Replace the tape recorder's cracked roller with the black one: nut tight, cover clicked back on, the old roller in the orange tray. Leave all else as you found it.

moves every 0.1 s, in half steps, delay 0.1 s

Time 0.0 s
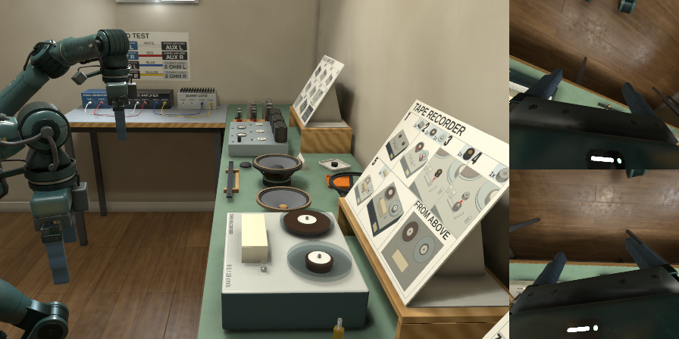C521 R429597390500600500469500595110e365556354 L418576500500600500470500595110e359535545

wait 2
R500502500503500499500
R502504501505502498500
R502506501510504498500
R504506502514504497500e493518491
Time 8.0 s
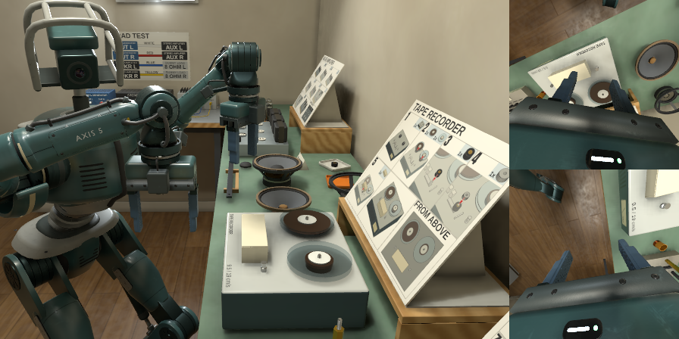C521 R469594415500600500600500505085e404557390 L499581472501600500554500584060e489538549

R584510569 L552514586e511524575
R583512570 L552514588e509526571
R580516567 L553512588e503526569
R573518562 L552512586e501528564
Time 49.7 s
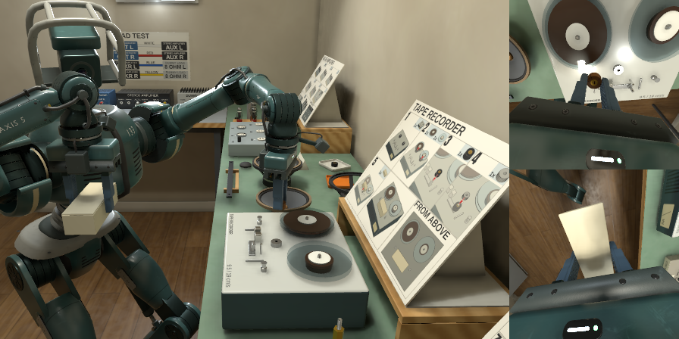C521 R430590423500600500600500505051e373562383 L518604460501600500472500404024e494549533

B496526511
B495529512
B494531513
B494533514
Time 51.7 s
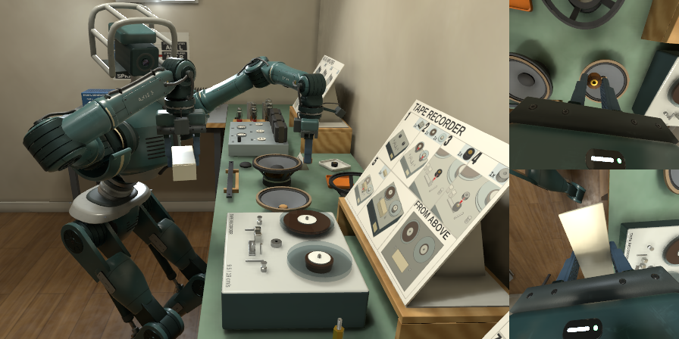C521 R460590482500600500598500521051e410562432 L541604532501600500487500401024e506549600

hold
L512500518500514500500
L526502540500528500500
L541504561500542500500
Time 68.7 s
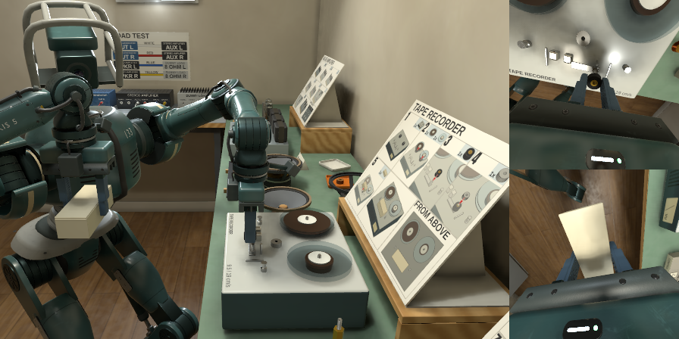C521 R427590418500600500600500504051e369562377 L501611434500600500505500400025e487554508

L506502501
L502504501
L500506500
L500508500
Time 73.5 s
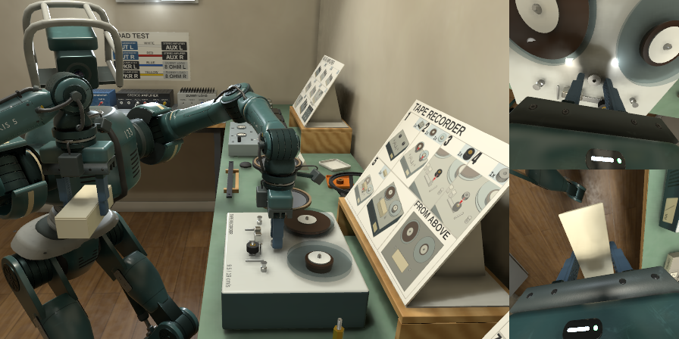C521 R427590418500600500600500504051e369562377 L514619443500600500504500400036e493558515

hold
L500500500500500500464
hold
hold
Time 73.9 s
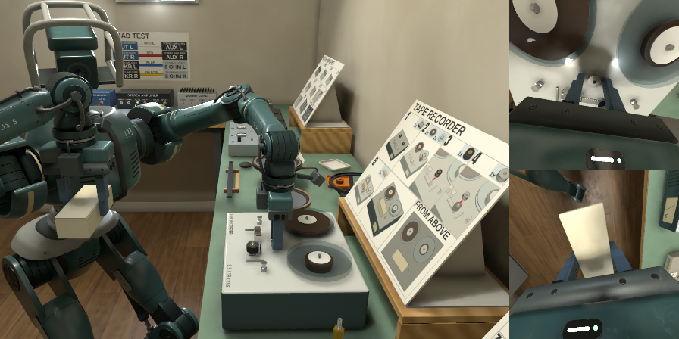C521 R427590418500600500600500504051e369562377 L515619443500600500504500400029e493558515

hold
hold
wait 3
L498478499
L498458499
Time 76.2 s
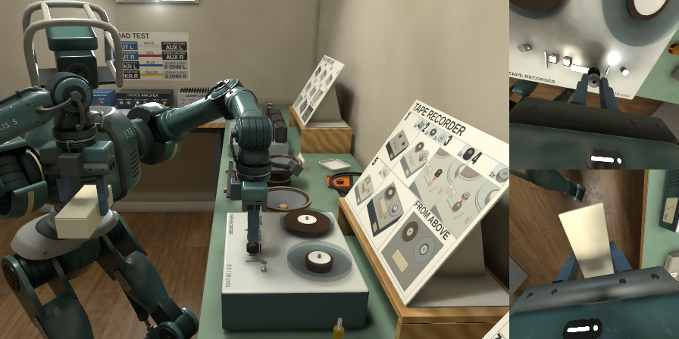C521 R427590418500600500600500504051e369562377 L502611434500600499504499400021e488554508

L500512500
L500510500
L500506500
hold
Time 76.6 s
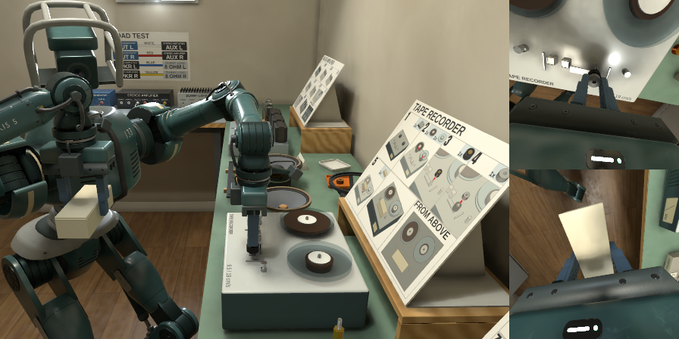C521 R427590418500600500600500504051e369562377 L502613434500600499504499400020e488555508

hold
L500504500500524500500
L500504500500552500500
L500504500500578500500
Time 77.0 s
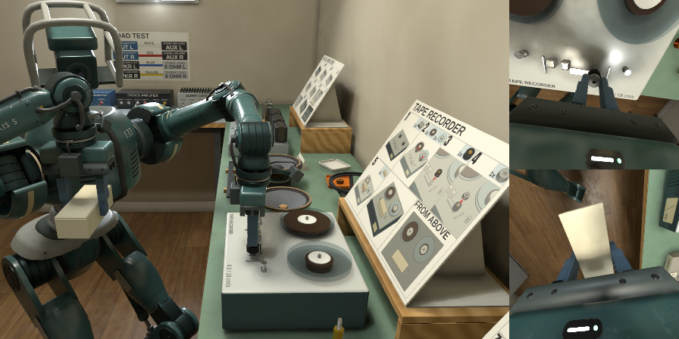C521 R427590418500600500600500504051e369562377 L502613434500600500486500401020e488556508

L500504500500600500500
L500504500500610500500
L500504500500610500500
L500504500500610500500e504508502
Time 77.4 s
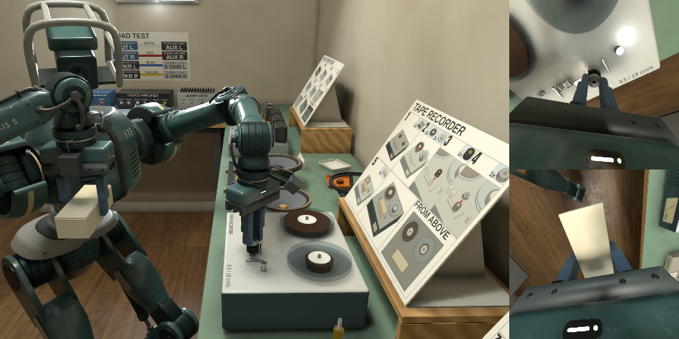C521 R427590418500600500600500504051e369562377 L502613434500600500420500440020e490559509

L500504500500612500500
L500504500500612500500
L500504500500610500500
L500504500500610500500
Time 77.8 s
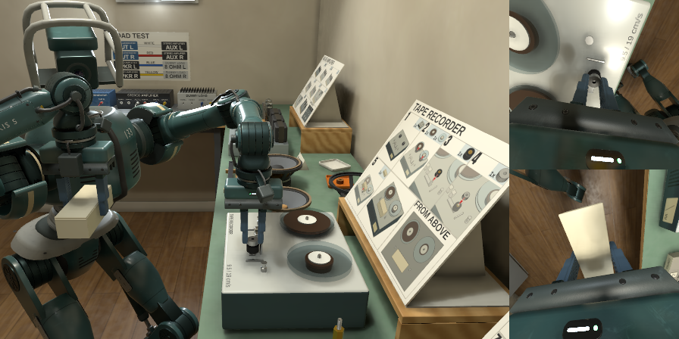C521 R427590418500600500600500504051e369562377 L502613434500600500402500519020e491561509

L500504500500612500500
L500504500500612500500
L500504500500610500500
L500504500500610500500
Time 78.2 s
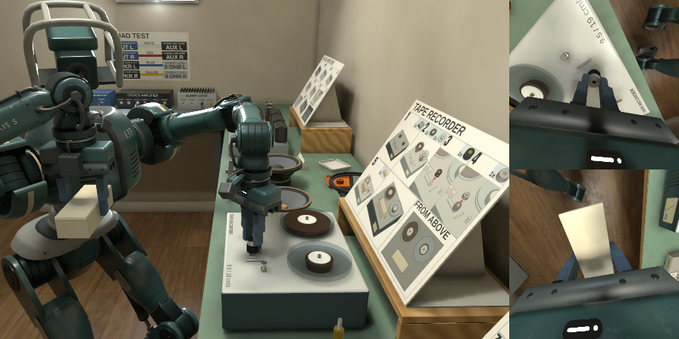C521 R427590418500600500600500504051e369562377 L502613434500600500448500585020e492564509

L500504500500612500500e503506503
L500504500500612500500
L500504500500610500500
L500504500500610500500
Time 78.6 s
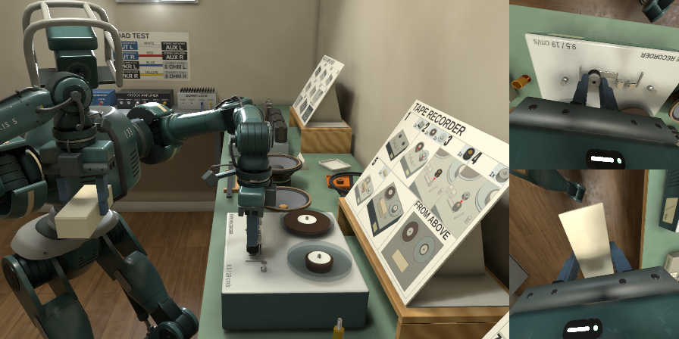C521 R427590418500600500600500504051e369562377 L502613434500600500528500596020e493565508

L500504500500608500500
L500504500500590500500
L502504501500564500500
L500504500500534500500
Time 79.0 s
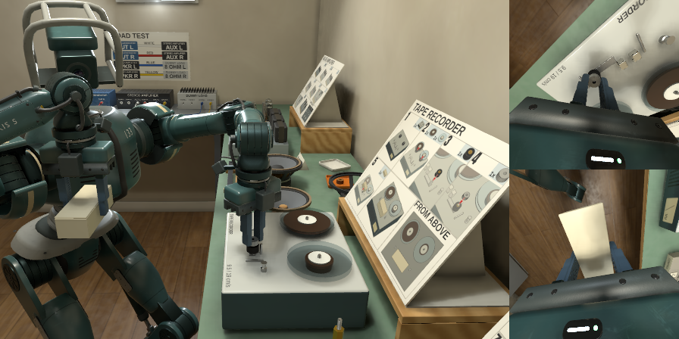C521 R427590418500600500600500504051e369562377 L502613434500600500581500558020e493567508

L500504500500512500500
hold
hold
L500502500500502500512
L500500500500496500500
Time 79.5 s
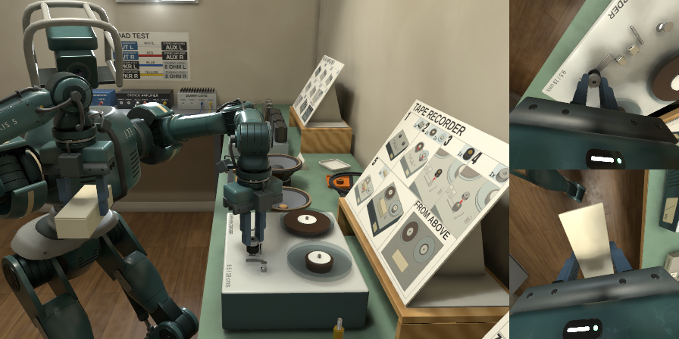C521 R427590418500600500600500504051e369562377 L502613434501600500584500554020e493567508

L500500500500466500500
L500500500500432500500
L500500500500410500500
L502500501500396500500e497486503
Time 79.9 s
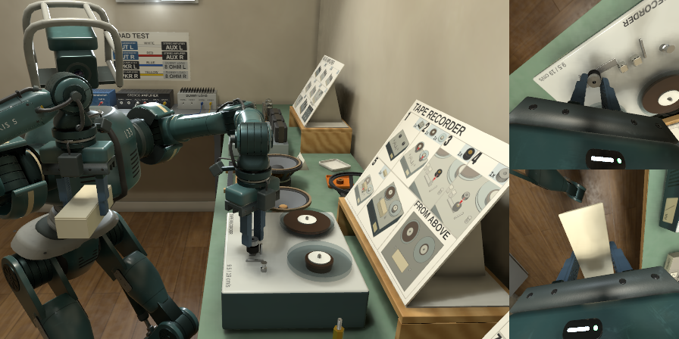C521 R427590418500600500600500504051e369562377 L502613434501600500553500585032e493567508

L502500501500392500500
L500498500500390500500
L500500500498390499500
L500500500498390499500
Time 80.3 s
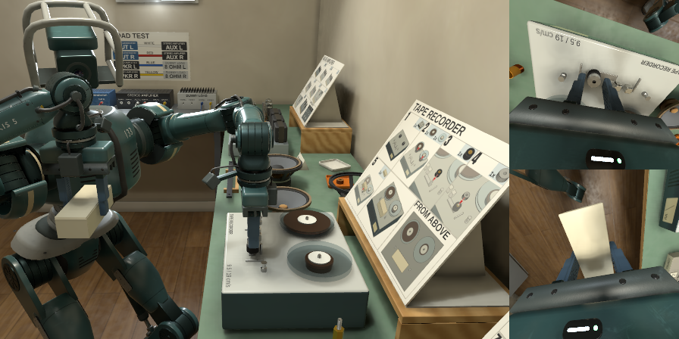C521 R427590418500600500600500504051e369561377 L502613434501600500472500596032e492564509

L500500500499392502500
L500500500499392502500
L500500500500390500500e494484499
L500500500500390500500
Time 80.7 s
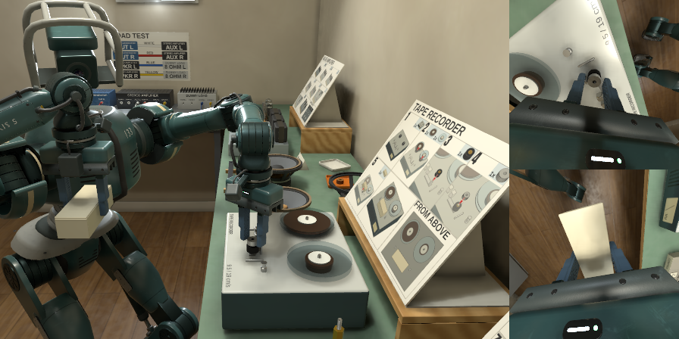C521 R427590418500600500600500504051e369562377 L502613434500600500410500544032e492562509

L500498500500390500500
L500500500500390500500
L500500500500392500500
L498500499500392500500
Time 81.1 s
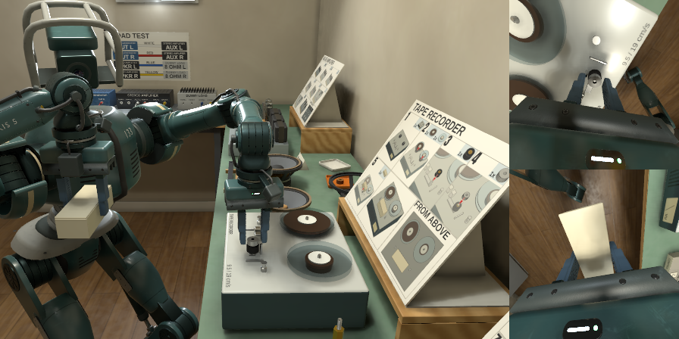C521 R427590418500600500600500504051e369562377 L502613434501600500407500463032e491559509

L498500499500390500500
L500500500500390500500e490484498
L500500500500392500500
L500500500499392502500
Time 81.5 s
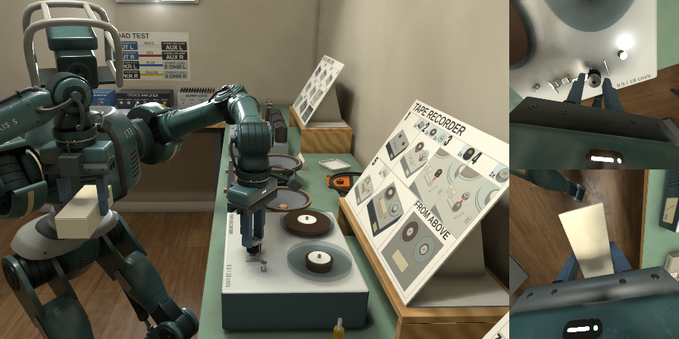C521 R427590418500600500600500504051e369562377 L502613434501600500464500407032e489556508

L500500500499390502500
L500500500500392500500
L500500500500402500500
L500498500500418500500
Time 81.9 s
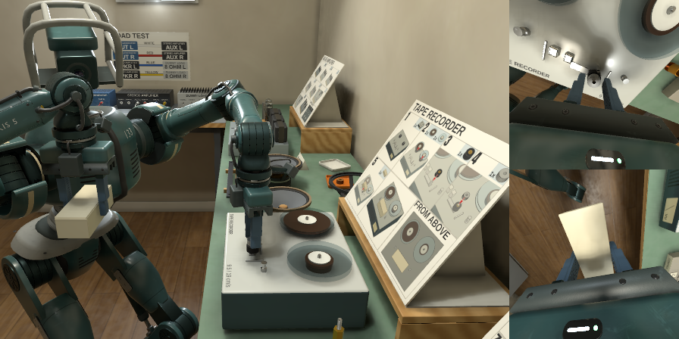C521 R427590418500600500600500504051e369562377 L502613434500600499542499409032e487554508

L500500500500452500500
hold
hold
L500500500500500500468
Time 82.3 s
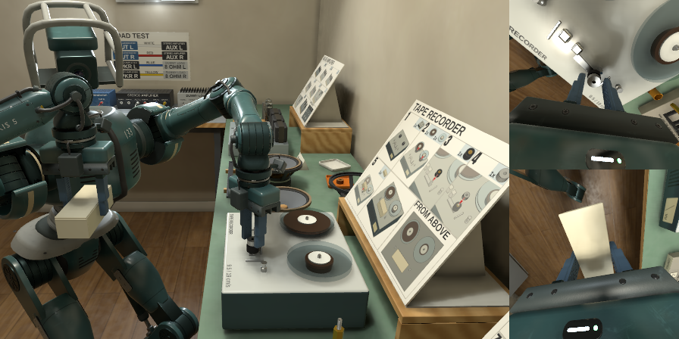C521 R427590418500600500600500504051e369562377 L502613434501600499561499420032e487553508

hold
hold
hold
L500500500500506500500
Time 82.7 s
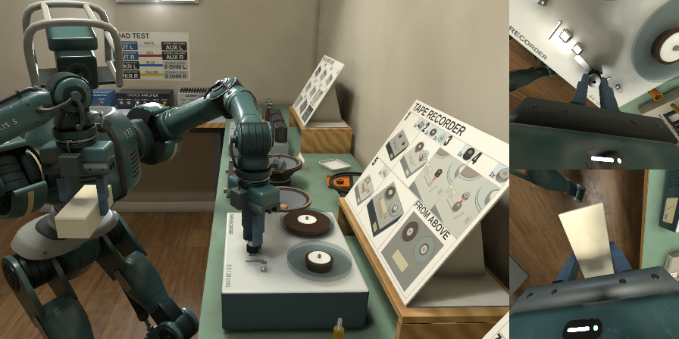C521 R427590418500600500600500504051e369562377 L502613434501600500561499421020e487553508

L500500500500524500500
L500500500500546500500
L500500500500574500500e503504499
L500500500500596500500
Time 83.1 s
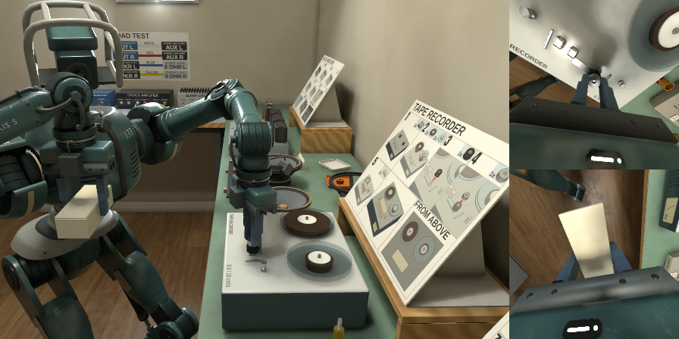C521 R427590418500600500600500504051e369562377 L502613434500600500530500405020e487554508

L500500500500604500500
L500500500500606500500
L500500500500606500500
L500500500500606500500
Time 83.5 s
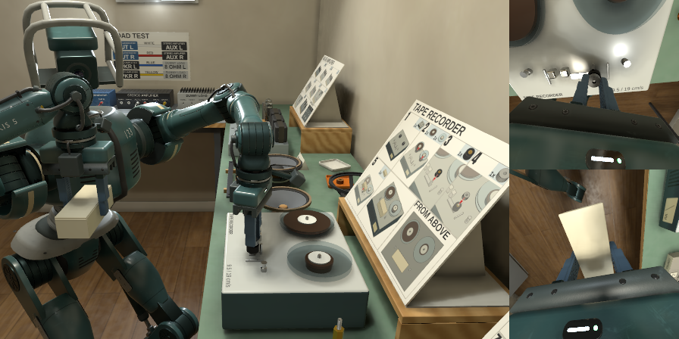C521 R427590418500600500600500504051e369562377 L502613434500600500452500412020e489557508

L500500500500606500500
L500500500498608499500
L500500500498608499500
L500500500501606498500
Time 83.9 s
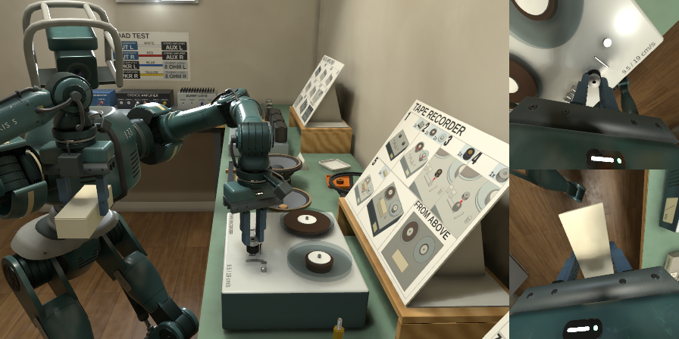C521 R427590418500600500600500504051e369562377 L502613434500600500403500475020e491560509

L500500500500606500500e503506499
L500500500500606500500
L500500500500606500500
L500500500500608500500
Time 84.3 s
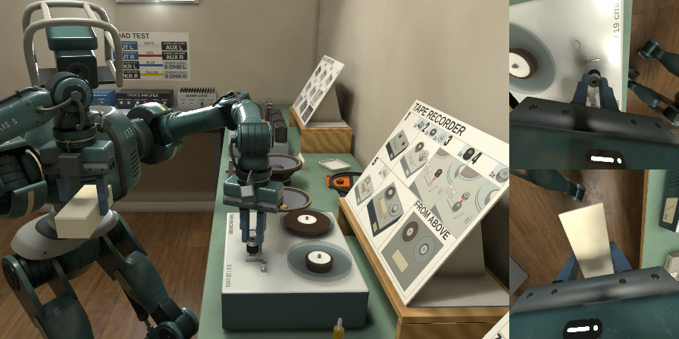C521 R427590418500600500600500504051e369562377 L502613434500600500415500552020e492562509

L500500500500608500500
L500500500500606500500
L500500500498606499500
L500500500500606500500
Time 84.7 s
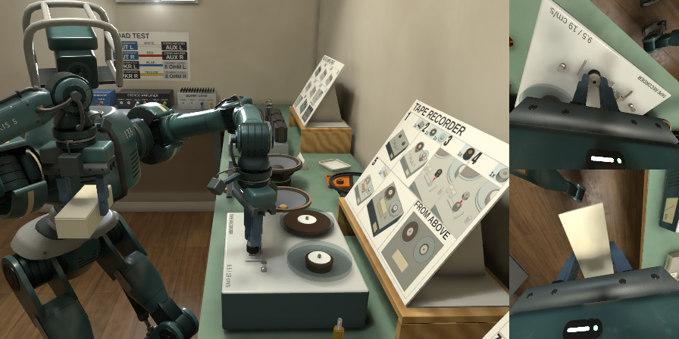C521 R427590417500600500600500504051e369562377 L502613434500600500480500598020e493565509

L500500500500608500500
L500500500500608500500e500502500
L500500500500606500500
L500500500500602500500
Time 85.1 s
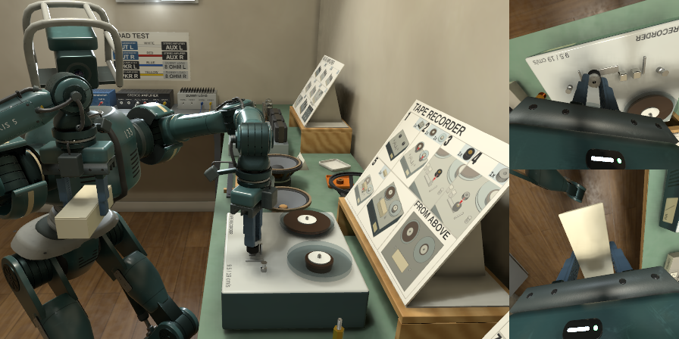C521 R427590418500600500600500504051e369562377 L502613434500600500557500582020e493566508

L502500501500584500500
L500500500500560500500
L500500500500532500500
hold
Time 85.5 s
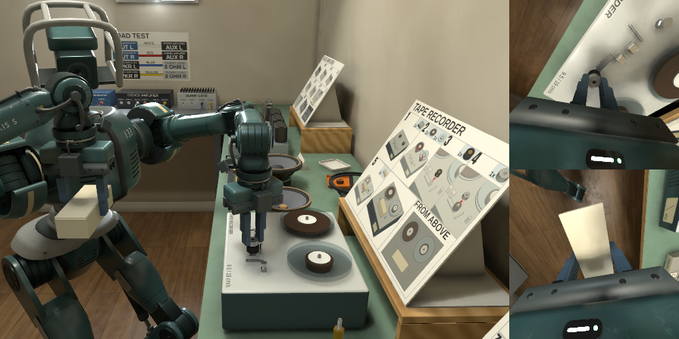C521 R427590418500600500600500504051e369562377 L502613434500600500588500547020e493567508

hold
L500500500500500500512
hold
hold
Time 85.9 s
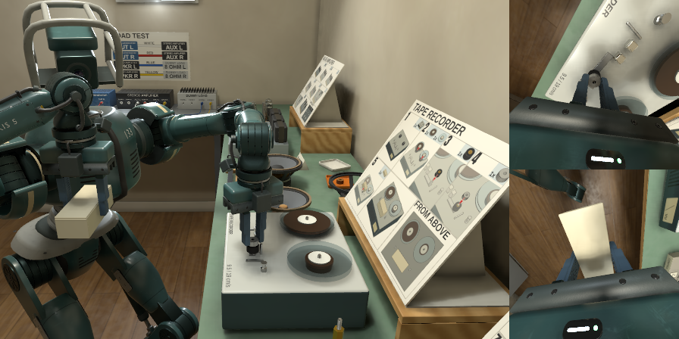C521 R427590418500600500600500504051e369562377 L502613434500600500589500546030e493567508

hold
L500500500500492500500
L500500500500454500500
L500500500500414500500
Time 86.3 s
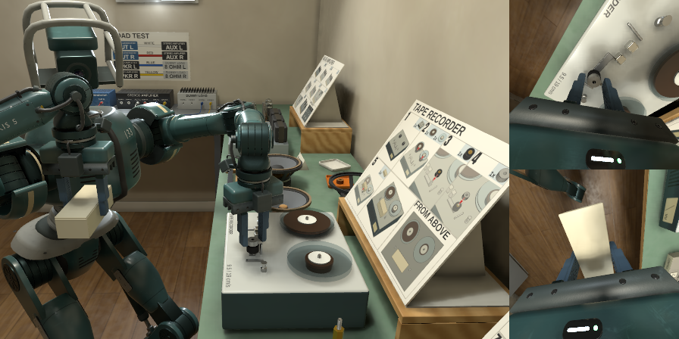C521 R427590418500600500600500504051e369562377 L502613434500600500581500559032e493567508

L500500500500396500500
L500500500500390500500
L500500500500390500500e497486503
L500500500500390500500
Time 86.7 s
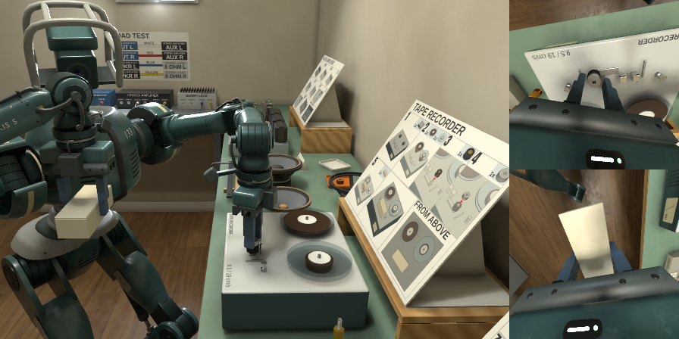C521 R427590418500600500600500504051e369562377 L502613434500600500512500599032e493565509

L500500500500390500500
L500500500500392500500
L500498500500392500500
L500500500500390500500
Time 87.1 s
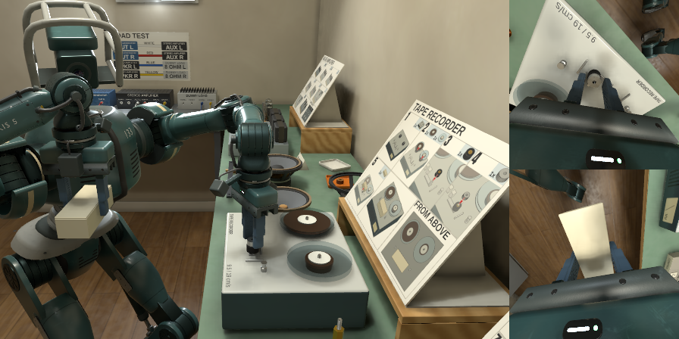C521 R427590418500600500600500504051e369562377 L502613434500600500435500576032e492563509

L500500500500390500500
L500500500500390500500
L500500500500390500500e493484501
L500500500500390500500
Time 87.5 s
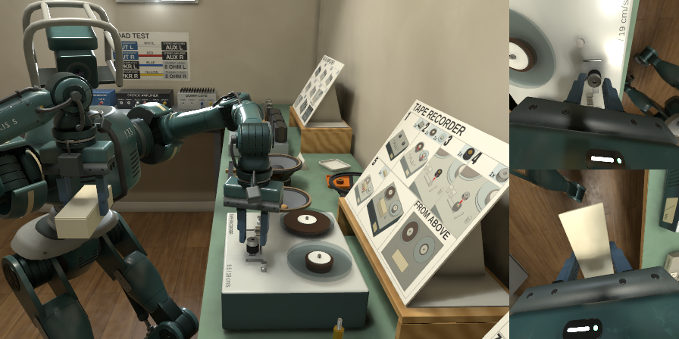C521 R427590418500600500600500504051e369562377 L502613434500600500400500502032e491561509

L500500500500392500500
L500500500500392500500
L500500500500390500500
L498500499500390500500
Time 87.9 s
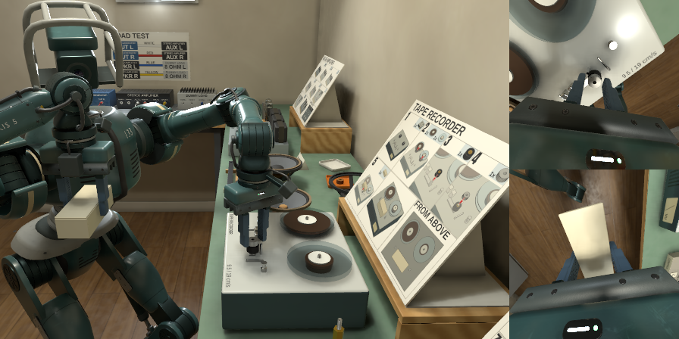C521 R427590418500600500600500504051e369562377 L502613434500600500431500428032e490559508

L500500500500390500500
L500500500500392500500e490482498
L500500500500392500500
L500498500500390500500
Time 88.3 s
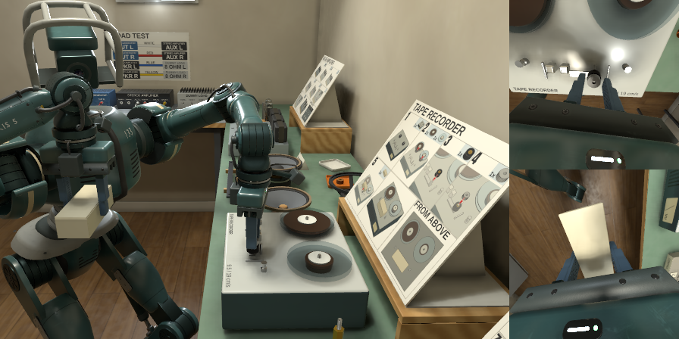C521 R427590418500600500600500504051e369562377 L502613434500600500507500400032e488555508

L500500500500390500500
L500500500500390500500
L498500499500392500500
L500500500499400502500
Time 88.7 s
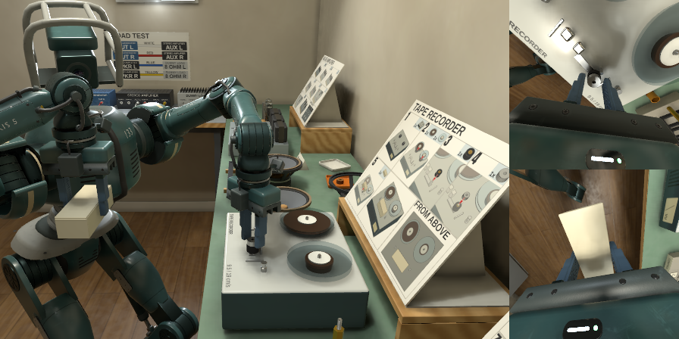C521 R427590418500600500600500504051e369562377 L502613434501600500579499438032e486552508

L502498501500436500500
L500500500500478500500
hold
L500500500500502500468
